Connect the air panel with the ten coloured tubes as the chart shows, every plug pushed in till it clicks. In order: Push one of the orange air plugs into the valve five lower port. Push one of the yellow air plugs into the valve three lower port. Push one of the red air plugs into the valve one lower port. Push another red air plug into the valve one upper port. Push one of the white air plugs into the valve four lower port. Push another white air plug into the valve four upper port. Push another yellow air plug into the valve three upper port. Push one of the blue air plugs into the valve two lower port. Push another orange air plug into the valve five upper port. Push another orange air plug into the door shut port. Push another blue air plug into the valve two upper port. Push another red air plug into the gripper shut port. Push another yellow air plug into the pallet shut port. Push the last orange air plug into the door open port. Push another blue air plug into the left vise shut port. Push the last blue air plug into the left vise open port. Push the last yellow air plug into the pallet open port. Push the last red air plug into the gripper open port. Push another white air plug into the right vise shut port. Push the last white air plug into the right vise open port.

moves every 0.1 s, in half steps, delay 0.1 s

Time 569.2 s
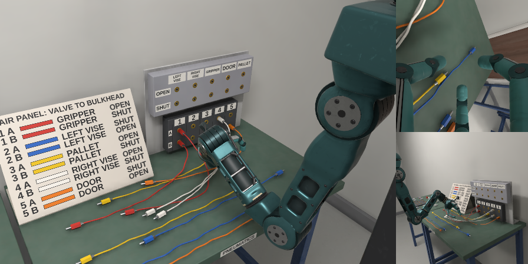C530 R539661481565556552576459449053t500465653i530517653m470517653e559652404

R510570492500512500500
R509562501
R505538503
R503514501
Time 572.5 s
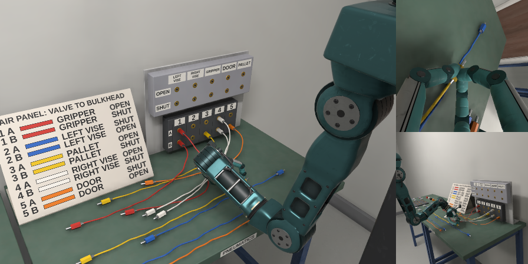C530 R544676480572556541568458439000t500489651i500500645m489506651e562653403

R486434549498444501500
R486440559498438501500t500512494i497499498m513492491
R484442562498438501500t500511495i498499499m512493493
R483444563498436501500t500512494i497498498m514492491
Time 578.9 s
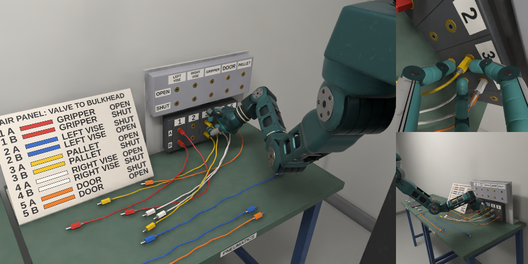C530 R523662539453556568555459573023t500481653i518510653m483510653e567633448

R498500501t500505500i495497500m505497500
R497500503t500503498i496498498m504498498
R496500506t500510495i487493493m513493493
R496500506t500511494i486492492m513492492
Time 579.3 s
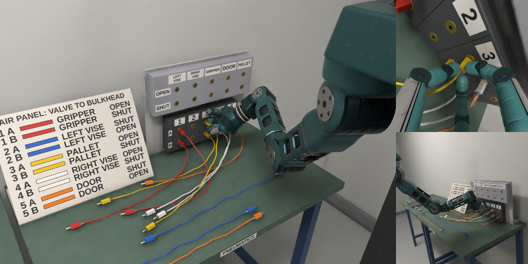C530 R523662540453556568555459573010t500488653i512507653m488507652e567633449

R492498509t500512494i487493492m515492491
R489500512t500507497i494496497m508495496
R488500514t500504499i498499499m505497498
R485500520
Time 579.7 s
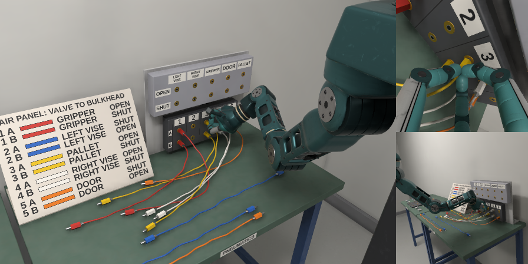C530 R523662540453557567555459573003t500490651i507504650m490506651e566632450

R482502523
R483500520
R482500523
R481502525
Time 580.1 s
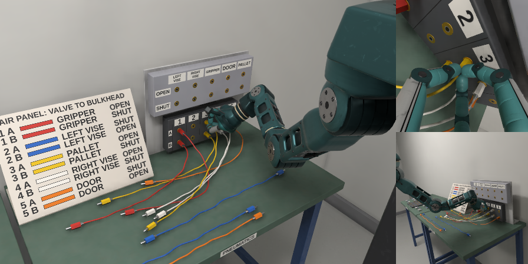C530 R522662541453557567555460573003t500490652i507504650m490506651e566631451

R479502526
R494508508500500500500
hold
hold
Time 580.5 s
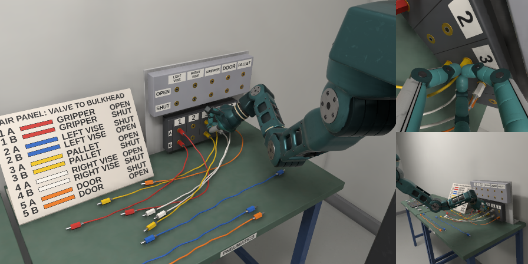C530 R522662541453558567555460573003t500489652i507504650m490506651e566630451

R492506509500500500500
hold
hold
R497506503t500502498i499500499m504498498
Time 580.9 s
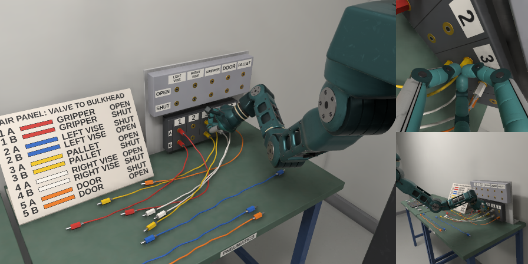C530 R522662541453558566555460574004t500489652i507504650m490506651e566631451

R501506497t500493500i508505502m495503501
R504506492t500481501i519511503m484509502
R507504489t500479501i522513503m480512502
R510500486t500484500
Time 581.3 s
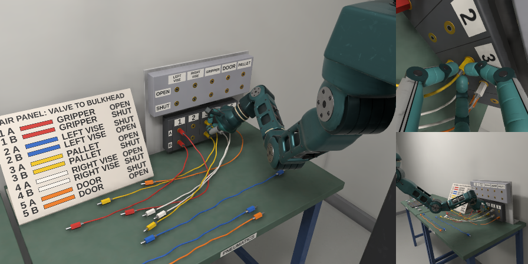C530 R522663540453558566555460574019t500481652i515508651m485509652e566632450

R517496480
R526486464t500497500
R538476450500502500500
R548472442500516500500
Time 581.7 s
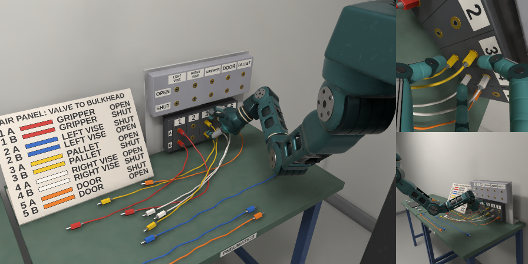C530 R526662535453558567555460574053t500465652i530517653m470517653e568635446

R554474440500530500500
R555480444500546500500
R556486452502558499500
R553490457502564499500
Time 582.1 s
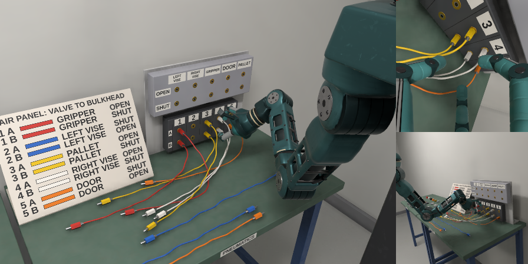C530 R537656524467558575568460561054t500465652i531518653m470518653e571644432

R554492459502566499500
R554496459502566499500
R557502460502564499500
R555508461502564499500
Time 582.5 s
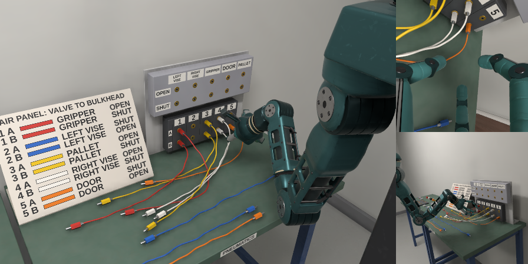C530 R549655515505557582588459523054t500465652i531518653m470518653e569650417

R555514461502566499500
R555518461502566499500
R555522463500564500500
R553526464500562500500
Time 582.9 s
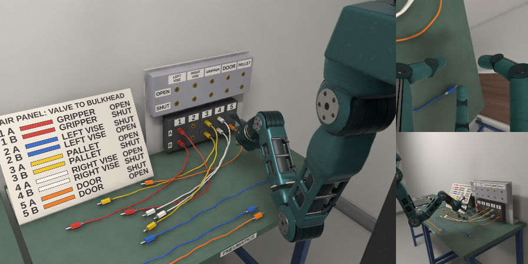C530 R562657506542556571589459480054t500465652i531518653m470518653e569652408

R553532468501558497500
R542550480501542497500
R527566493500524500500
R517568501500510500500
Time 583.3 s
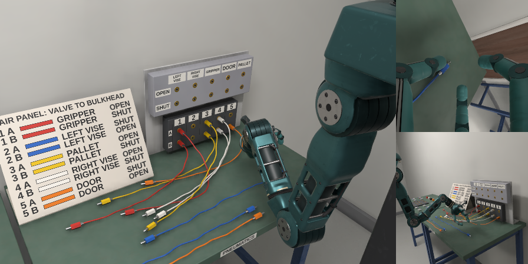C530 R573664499567556550574459447054t500465652i531518653m470518653e568653405

R511560503
R504538501
hold
hold
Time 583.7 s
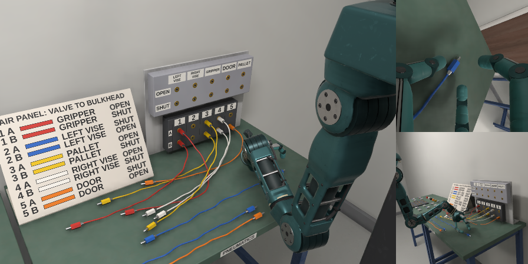C530 R576676499569556546571458444054t500465652i531518653m470518653e570653402

hold
R508506504500502500500t500502500i497498499m503498499
R515514508500504500500t500505500i495497499m505497499
R518518511498506501500i495497500m505497500
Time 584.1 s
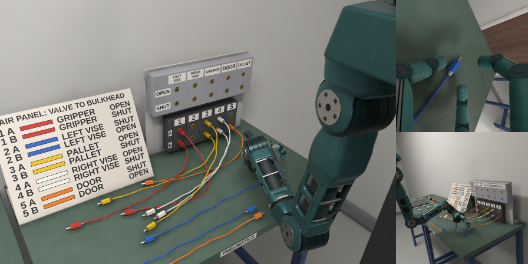C530 R577677499569556546571459443051t500466652i529517652m471517652e570653402

R516516510t500505500i496498500m504498500
R511514509500504500500t500505500i496498500m504498500
R508514506t500505500i496498500m504498500
R508514504t500505500i496498500m504498500
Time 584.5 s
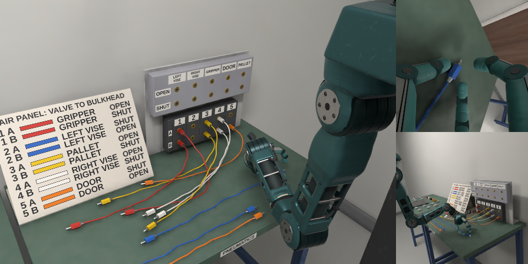C530 R580681501571556543569458441038t500473652i524514652m476514652e570653403

R505514503t500505500i496498500m504498500
R503512501t500505500i496498500m504498500
R500508500t500504500i496498500m504498500
R502510499t500504500i496498500m503498500
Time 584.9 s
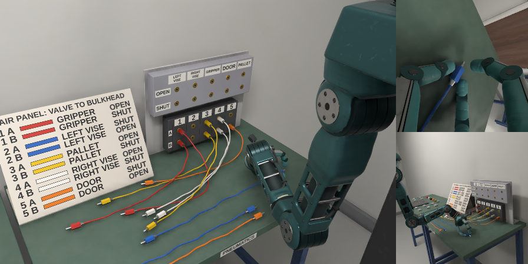C530 R581683502571556543569458441026t500480652i519511652m482511652e570653404

R500514500t500504500i496498500m503498500
R500516500t500503501i496498500m503498501
R500518500t500498501i496498500m498501501
Ri496498500
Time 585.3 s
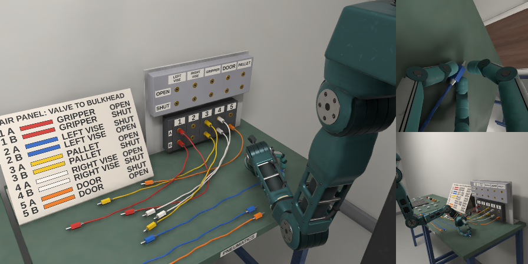C530 R581683502571555544569459441017t500484652i515509652m486508652e570653403

R502518499i496497500
Rt500499501i498499500m498501501
Rt500509496i489494493m510494495
Rt500518491i478488484m521488487
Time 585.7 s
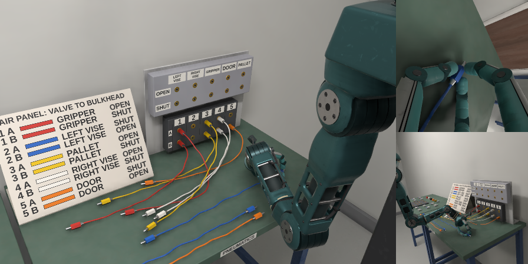C530 R581683502571555544569459441014t500484652i511506652m485508651e570653403

Rt500524486i473484477m529483479
Rt500523486i479488483
hold
R499514498i481489483
R496488495
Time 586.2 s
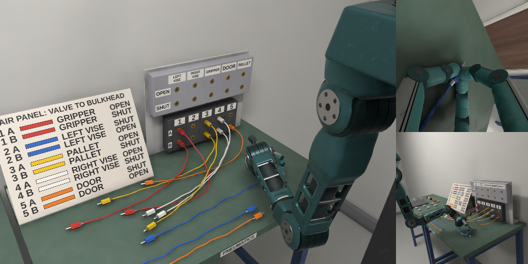C530 R581683502571555544569459440002t500488650i502501647m488507650e570653403

R490458495
R479434501498488501500i484491486
R465430503498476501500t500517490i486492489m524486482
R449442510498460501500t500513493i492495494m518490487
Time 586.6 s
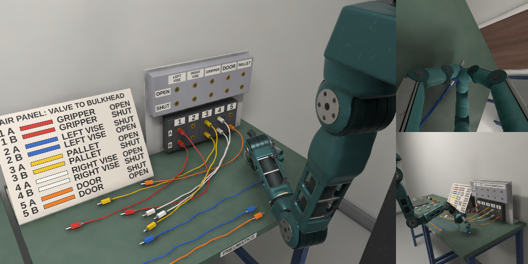C530 R578676502569556545571458443000t500489650i500500645m489506650e569653404

R435458519498446501500
R430468525498438501500i490494493m520489486
R430470525498438501500t500516491i488493490m523487483
R428470525498438501500t500519489i485491487m525486480
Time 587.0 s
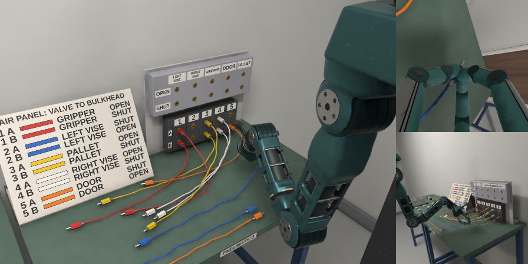C530 R565666506549557566586458473000t500488650i500500645m489506650e569653405

R426472526496438501500t500520488i484491486m526485479
R423478529496438501500
R416484532498436501500m526485478
R409492536498436501500
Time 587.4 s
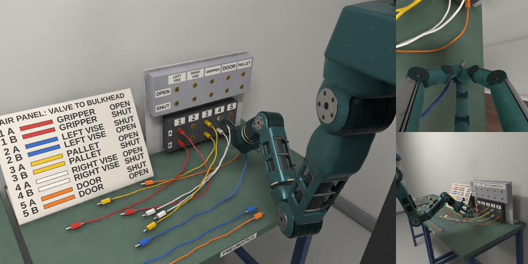C530 R549660512515559579590458514000t500489650i500500645m489506650e568651412

R403496538496438501500
R397500540496438501500
R399506539496442501500
R416524538499454503500
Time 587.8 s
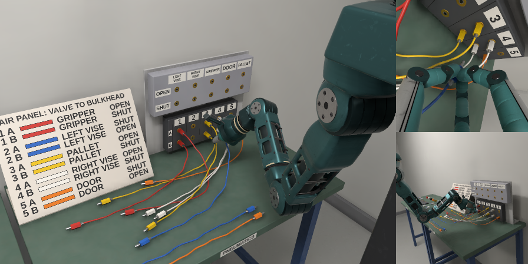C530 R528659520479560577575459553000t500489650i500500645m489506650e565646427

R440540534499470503500
R461554528498486501500
R476556525
R485542520
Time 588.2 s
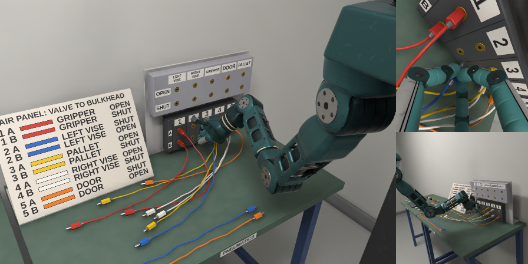C530 R513667527460561569560461570000t500489650i500500645m489506650e562640438

R489524516t500521487i483490485m527484478
Rt500519489i485492488m525486482
R499502504t500514492i491495493m519489487
hold
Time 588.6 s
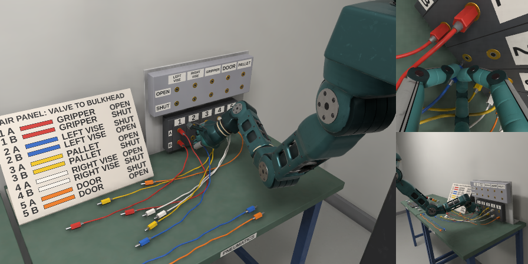C530 R510673531460561569560461570000t500489650i500500645m489506651e560639440

hold
hold
R500502500
R498502501
R496500506500504500500
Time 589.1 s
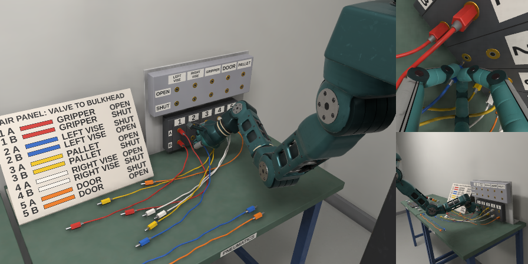C530 R511673531460561569560461569000t500488650i500500645m489506651e560638440

R492500509500506500500
R492500509
R492500509
R491498511
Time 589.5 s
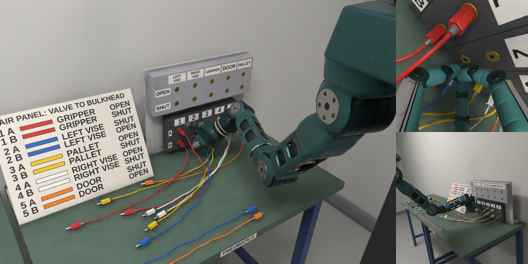C530 R510673532462561570562461568000t500488650i500500645m489506651e560638441

R492500509
hold
Rt500517491i488493491m522487484
R497500503t500519489i485491488m525486481
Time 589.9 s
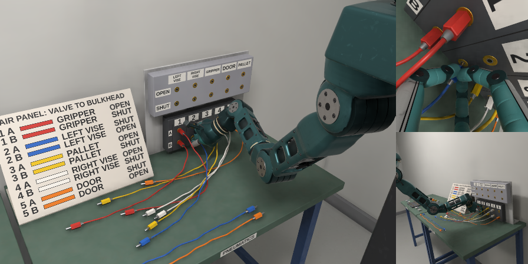C530 R509673534462561570562461568000t500488650i500500645m489506651e559637442

Rt500522487i483490485m527484478
hold
R496500506t500522486i482490484m528484477
R492500509t500523486
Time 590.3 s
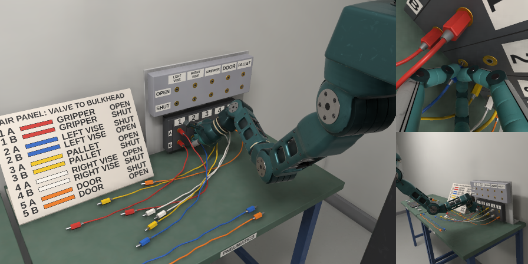C530 R509673534462561570562461568000t500489650i500500645m489506651e559637443

R491500511
R489500512
R488500514
R487502517
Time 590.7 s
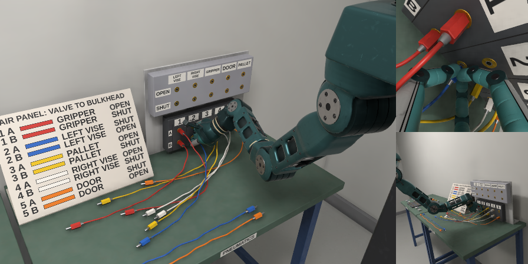C530 R508673535463561570562461568000t500489650i499500645m489506651e558635444

R487502519
R483502520
R482502523
R483504525
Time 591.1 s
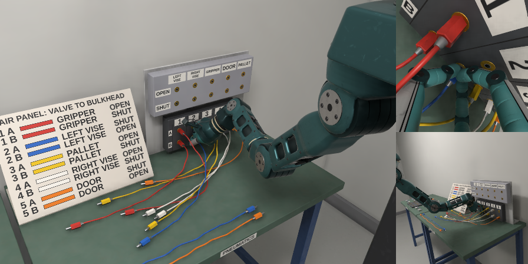C530 R507673536463562569562461568000t500489650i499499645m489506651e557634445

R485504520
hold
hold
R490504514t500522486
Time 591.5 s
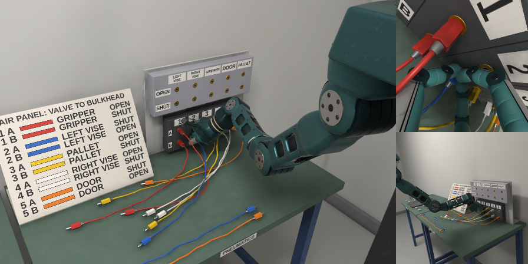C530 R507673537463562569562461568001t500489650i499499644m489506651e557633447

R494504506t500512492i494496494m519489486
R497504503t500493499i514508504m498501497
R499504498t500479503i530517508m483510502
R506502492500500500500t500476504i534519509m480512503
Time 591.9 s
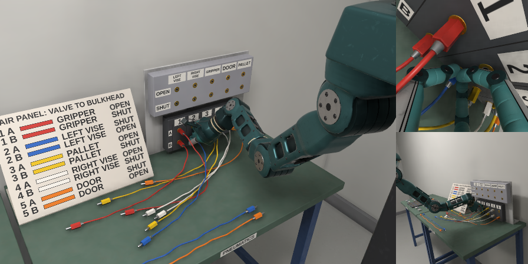C530 R507673537462561570562461568001t500487649i499499644m489507650e557634445

R508494487t500481503i536521509m480512503
R519482475t500492500i534519505m492505500
R533474458500502500500t500499500i528516503m498501500
R542470436499510498500i521512501m501499500
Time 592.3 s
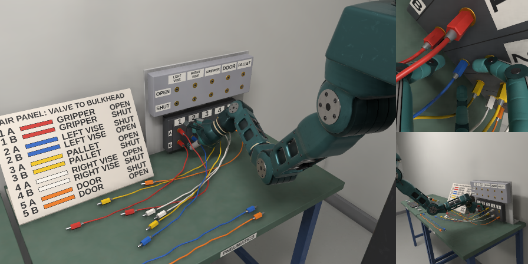C530 R509672532462561570562460568054t500463653i528516651m468518653e559638441

R544470416499522498500i497498500
R547472398502540499500t500501499i487493500m501499500
R545474386504554499500i486492500
R542476379504560499500t500501500
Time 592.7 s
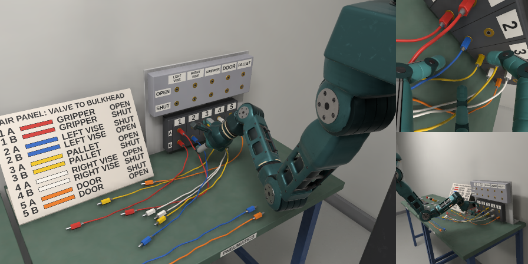C530 R519666516474561575572460557061t500464653i539522653m469518652e563648424

R541476379503562501500
R544480383503562501500
R546484384504562499500
R546490382504562499500
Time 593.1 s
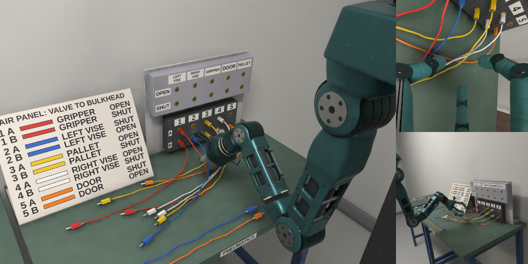C530 R528661491509560580589459521054t500465653i531518653m470517652e568653400

R546496382504564499500
R544502383504564499500
R544504385504564499500
R544510389502562499500
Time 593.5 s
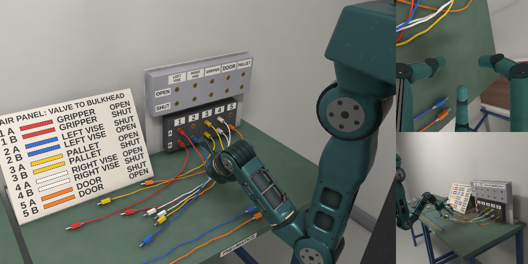C530 R538660466543557570589459479054t500465653i531518653m470517652e576654391

R542518398501556497500
R532540431499540498500
R522560465499524498500
R516568491
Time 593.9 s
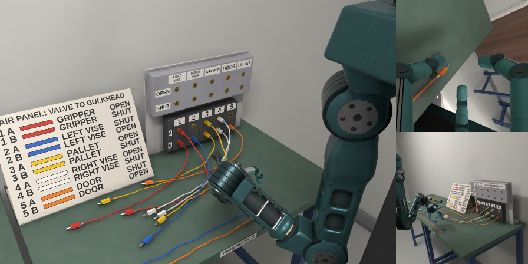C530 R547664445566556550575460447054t500465653i531518653m470517652e579654391

R511560501
R505538503
hold
hold
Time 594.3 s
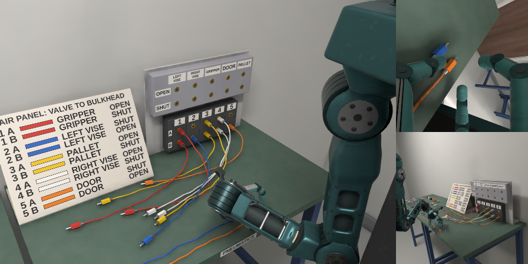C530 R550676444569556547572459444054t500465653i531518653m470517652e584653390

hold
hold
R500516494500502500500t500503500i497498500m502499500
R500532487500504500500t500505500i495497500m504498500
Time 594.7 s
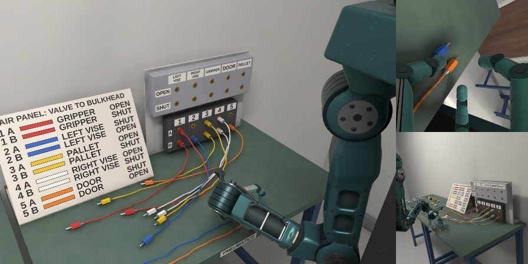C530 R549676444568556547572459444053t500465653i531518653m470517652e584653390

R501536491500504500500t500505500m504498500
R505530503t500505500i495497500m504498500
R509518516t500505500i495497500m504498500
R512510525t500505500i495497500m503498500
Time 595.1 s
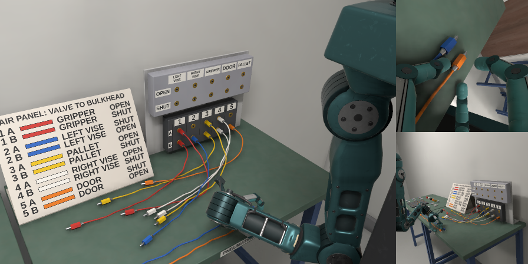C530 R550682443570556545570459442039t500474652i525514653m476514652e585653390

R517508526t500504501i495497500m502499501
R517506520t500503501i495497500m502499501
R512506511500500500500t500503501i495497500m501499502
R508506504t500503501i495497500m501499502
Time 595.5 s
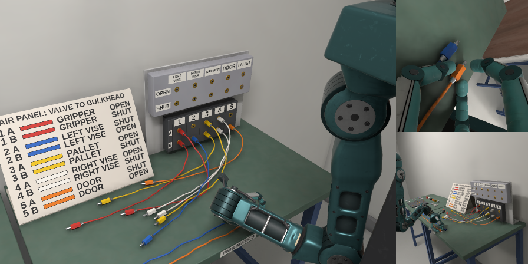C530 R553683447570556545570459442024t500481652i519511653m482510651e586653388

R503508501t500504501i495497500m502499502
R503512501t500504500i495497500m502499501
R503514501t500498500i495497500m497501501
R503518503t500501500m499500501
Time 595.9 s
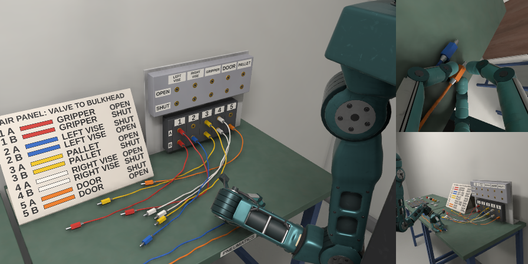C530 R553683447570556545570459442015t500485653i513508653m485508652e586653388

Rt500510496i488493493m511494495
R501518502t500520490i478487483m522487486
Rt500526484i473484476m530483478
Ri478487480
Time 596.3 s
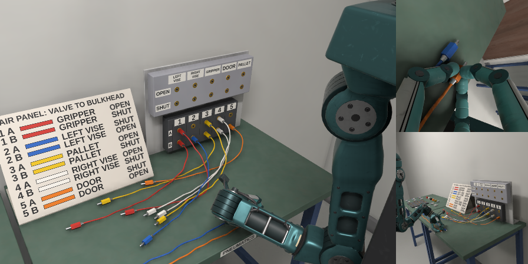C530 R553684447570555545570459442006t500487652i504503648m487508651e586653388

hold
hold
R497486499
R494454500496498501500
R492428520497490499500t500522486i483490485
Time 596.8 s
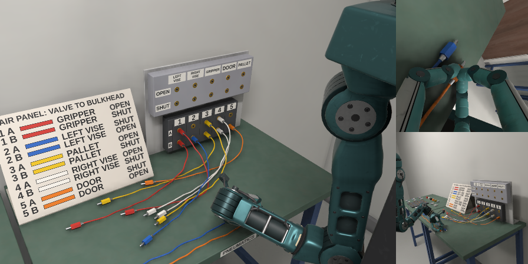C530 R553681447570556545570459442000t500489650i500500645m489507651e586653388

R493424536499480496500t500517490i489494491m522488484
R498442547499474496500t500515492i491495494m519489487
R500460552497470497500
R500468557499470496500i491495493
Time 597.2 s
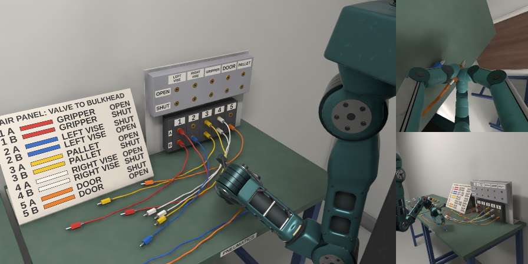C530 R552668455563556554577456454000t500489651i500500646m489507651e583653388

R500470559501470496500
R500472559499470496500
R500474557497470497500
R500470557499470496500
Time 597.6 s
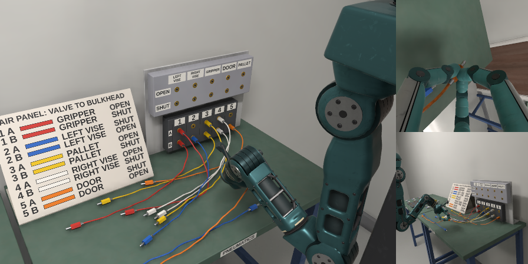C530 R552662467552555565584454472000t500488651i500500646m489507651e581653386

R501466561501468497500
R501460582499458496500
R503452604498446494500
R502454621498442492500t500517491i489494492m522488485
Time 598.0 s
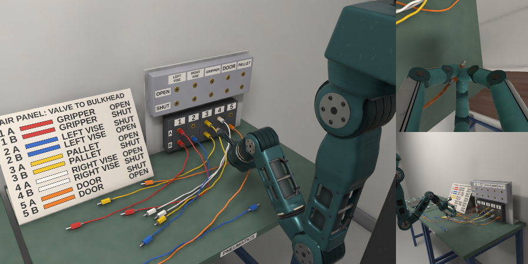C530 R552654483534555576587451496000t500488651i500500646m489507651e574654390

R502462628498444492500t500520489i486492489m524486482
R502476630498446494500t500522487i484491486m527485479
R502486630496450495500t500523486i483490485m528484477
R500494630496452495500
